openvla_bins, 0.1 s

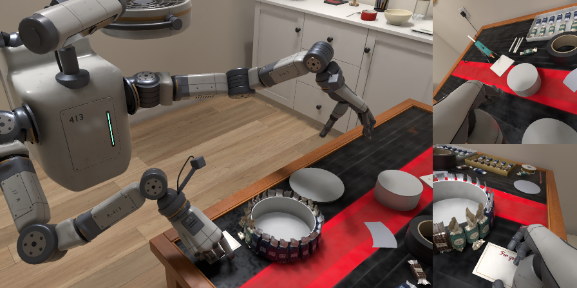R 8 237 874, 33 60 73, 62 44 -65, 34, tips 17 12 110, 15 79 109, 6 44 69, -9 40 62, -21 39 56. L 339 -24 989, -6 88 47, -100 -6 -1, 96, tips 15 12 123, 21 -106 124, 4 -106 125, -13 -107 122, -28 -104 102. Camera 1423, 0 -84 -54

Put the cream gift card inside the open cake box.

128 126 127 128 128 128 51 128 128 128 128 128 128 128 128 128 128 128 128 128 128 128 128 128 128 128 128 128 255 128 128 128 128 128 128 128 128 128 128 128 128 128 128 128
